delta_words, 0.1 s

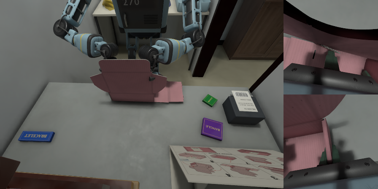R -179 589 486, 0 88 -48, -100 2 5, 10. L -10 569 426, -12 91 -39, -99 -11 5, 0. Base. Camera 1390, -3 80 60, 100 4 0

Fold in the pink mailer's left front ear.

R right 1 down 6 away 1 tipnear 1 ccw 2 close 10 L right 8 away 6 tipleft 1 B500500500
